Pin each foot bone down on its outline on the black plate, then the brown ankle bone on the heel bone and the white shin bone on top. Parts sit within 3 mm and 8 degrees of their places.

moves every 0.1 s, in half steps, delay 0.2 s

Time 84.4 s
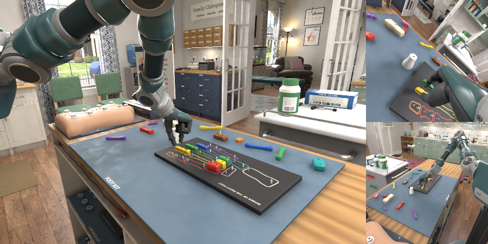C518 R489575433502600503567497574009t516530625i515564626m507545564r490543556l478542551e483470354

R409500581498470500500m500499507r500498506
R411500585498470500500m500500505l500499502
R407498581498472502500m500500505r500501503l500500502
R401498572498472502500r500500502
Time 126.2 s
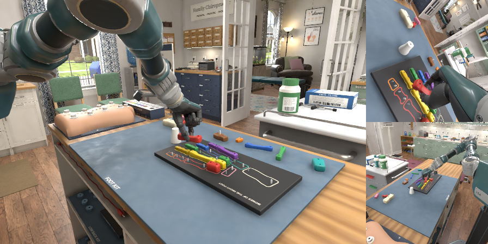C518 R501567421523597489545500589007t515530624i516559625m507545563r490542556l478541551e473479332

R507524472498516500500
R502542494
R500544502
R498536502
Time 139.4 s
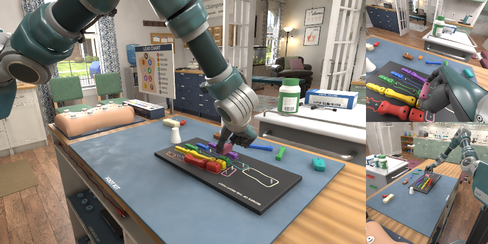C518 R527570400468589533572500569029t515515624i515575625m506544563r490542556l478541551e479464351

R498522492
R498514502
R498504504
hold
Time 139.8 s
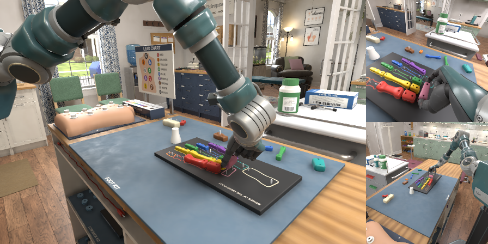C518 R528575392465588531567500574029t515515624i515575625m506544563r490542556l478541551e481469351

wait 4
R498500504
hold
hold
hold
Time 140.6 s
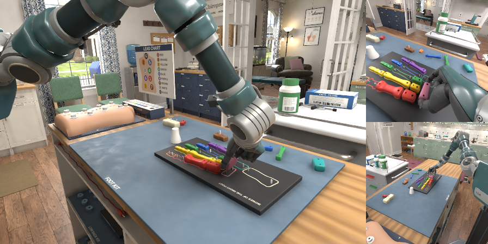C518 R528576392465588531567500574029t515515624i515575625m506544563r490542556l478541551e482469351

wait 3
R496500502498500500500
R496502504
R496504504498502500500
R498506502
R498508502
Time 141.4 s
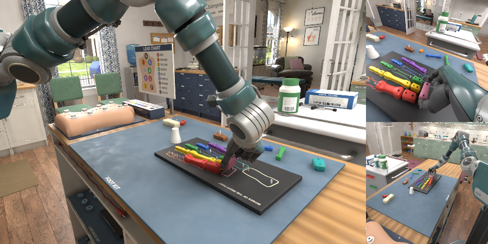C518 R528576392465588531567501574029t515515624i515575625m506544563r490542556l478541551e482469352

R498508502
R498508502
R498508500
R498506500
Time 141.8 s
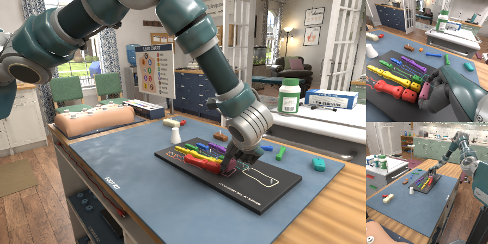C518 R528578393465589530568501574029t515515624i515575625m506544563r490542556l478541551e482470352

hold
R498500502
hold
hold
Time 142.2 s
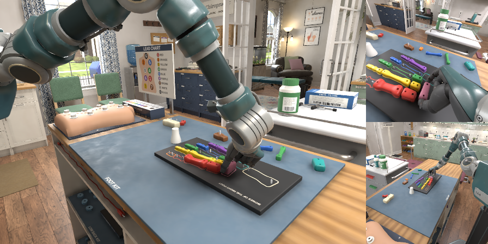C518 R528580392465589531568501574029t515515624i515575625m506544563r490542556l478541551e483471352

Rt501507499i501493499
R496500502t500501500i500499500
Rt500499500i500501500
R498496500t500499500i500502500
R498486500t500498500i500502500
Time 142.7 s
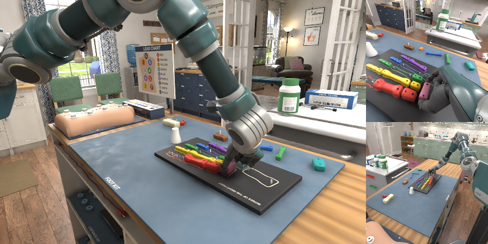C518 R528580393465589530568501574031t515514624i515576625m506544563r490542556l478541551e483472352

R498474504t500498500i500502500
R496470510i500502500m500500501
R495472522498504500500t501500500i500502500m500499505r500498503l500499504
R494480550496510498500m500500506r500498506l500499503
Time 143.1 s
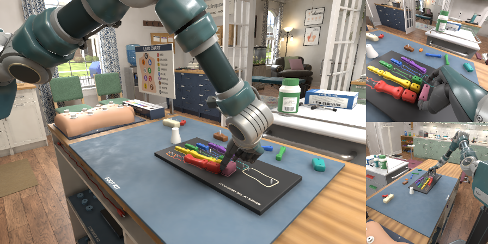C518 R528576393465589530568501574034t515512624i515579625m506544563r490542556l478541551e482469352

R491492580494516494500t500501500i500501500m500500506r500499505l501498506
R486498602492520494500m500500506r500500503l501499504
R486498610492524494500m500499505r500500502l501499504
R484498607492524494500r500500502l500500502
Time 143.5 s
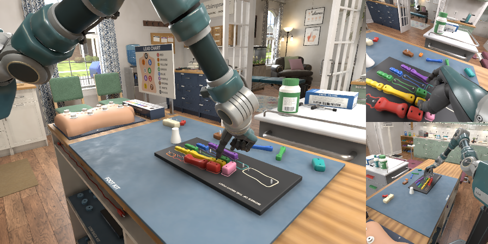C518 R527574406470591530574502568034t515513624i515580625m506544569r490540562l479540556e480465353

R482498603492522494500m500500502r500500502l500500502
R480498599490522494500r500500502
R480498599490524494500r500500502e528574499
R478498601490524494500
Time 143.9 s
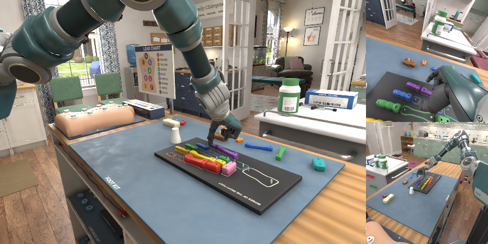C518 R525573429480594529584502554034t515513624i515580625m506543574r490540564l479539559e482468352

R476498605488524494500
R474500611488526494500
R470500615486528493500
R466498615486530493500
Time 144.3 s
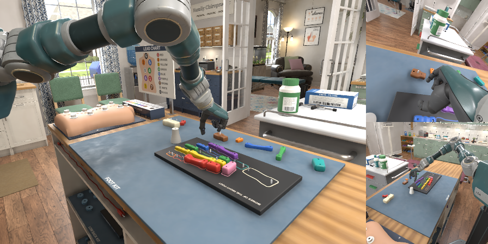C518 R522573451489596525593501537034t515513624i515580625m506543574r490540566l479539560e488482357

R460498615486530495500
R456498614486530495500
R452498614486530497500
R450498612486530497500
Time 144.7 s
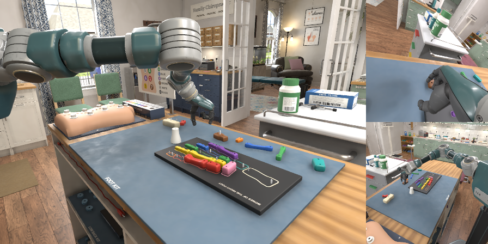C518 R515573477497599517599501516034t515513624i515580625m506543574r490540566l479539560e495498381

R446498608486530497500e452552648
R442496604486528497500
R444496600488526500500
R451508584490524500500
